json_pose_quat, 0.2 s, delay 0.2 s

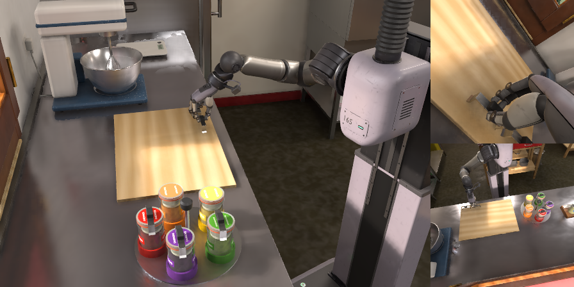R 329 -439 917, 0 0 -100, 94 -34 0, 11, tips 13 26 105, 21 50 106, 5 50 106, -8 34 55. Base. Camera 964 690 1658, -44 -72 -55, -85 52 0
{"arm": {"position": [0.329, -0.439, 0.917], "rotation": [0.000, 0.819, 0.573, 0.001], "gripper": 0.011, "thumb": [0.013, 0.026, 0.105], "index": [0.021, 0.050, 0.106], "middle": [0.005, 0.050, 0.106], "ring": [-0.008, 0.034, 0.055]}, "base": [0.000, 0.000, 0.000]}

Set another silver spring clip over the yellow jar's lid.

{"arm": {"position": [0.334, -0.429, 0.925], "gripper": 0.000, "thumb": [0.014, 0.040, 0.100], "index": [0.019, 0.043, 0.103], "middle": [0.005, 0.045, 0.103], "ring": [-0.008, 0.034, 0.052]}}
